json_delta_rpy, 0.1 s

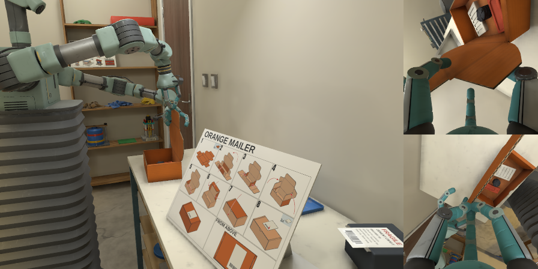R 576 48 287, 17 9 -98, -98 -1 -18, 0, tips 0 -7 147, 6 4 147, -7 4 147. L 598 104 176, 1 -86 -52, -14 51 -85, 82, tips 0 49 146, 43 -25 146, -43 -25 147. Base. Camera 374 -1215 451, 25 94 -23, 96 -26 -2

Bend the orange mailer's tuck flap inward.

{"right": {"position": {"x": -3.8, "y": 0.6, "z": -1.4}, "rotation": {"roll": -0.1, "pitch": -0.5, "yaw": -0.1}, "grip": 0.14, "thumb": {"thumb_x": 0.0, "thumb_y": 10.0, "thumb_z": -8.0}, "index": {"index_x": -11.0, "index_y": -7.0, "index_z": -13.0}, "middle": {"middle_x": 12.0, "middle_y": -6.0, "middle_z": -13.0}}, "left": {"position": {"x": 0.7, "y": 1.4, "z": -2.8}, "rotation": {"roll": -0.1, "pitch": 4.1, "yaw": 2.7}}}
